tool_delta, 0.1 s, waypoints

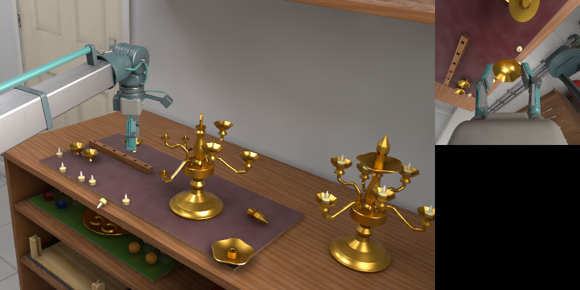R -192 540 1199, 2 100 2, 2 2 -100, 51. Base. Camera 721, 3 41 91, 100 -7 0

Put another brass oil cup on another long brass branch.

R569600449501501488490 B500500500
